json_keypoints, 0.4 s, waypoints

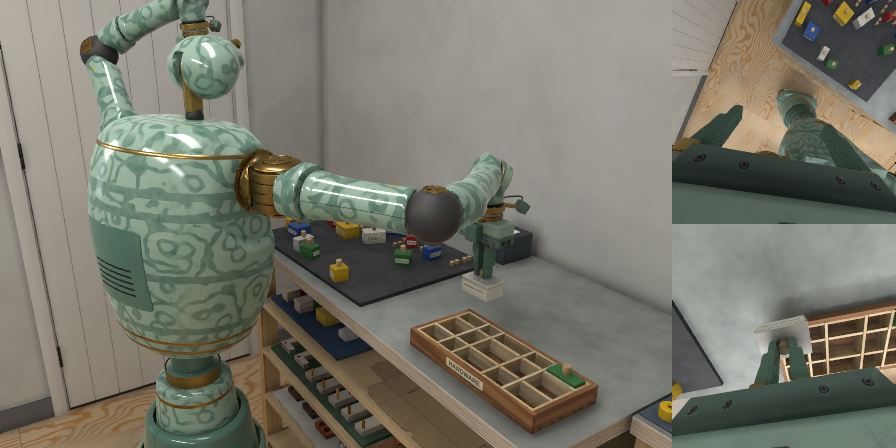R 386 -515 142, 0 -1 -100, -31 -95 1, 14. L 287 239 485, 10 0 -100, 0 -100 0, 110. Base. Camera -712 -1022 680, 72 60 -34, 64 -77 -1
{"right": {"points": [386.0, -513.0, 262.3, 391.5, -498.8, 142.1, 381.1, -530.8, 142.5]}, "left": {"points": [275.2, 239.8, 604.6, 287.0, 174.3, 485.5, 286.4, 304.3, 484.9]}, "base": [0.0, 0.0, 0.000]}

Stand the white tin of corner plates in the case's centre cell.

{"right": {"points": [270.3, -604.4, 246.2, 273.2, -597.0, 126.1, 266.4, -616.3, 126.4]}, "left": {"points": [275.1, 240.0, 604.6, 287.0, 174.5, 485.4, 286.4, 304.5, 484.9]}, "base": [0.0, -0.2, 0.000]}
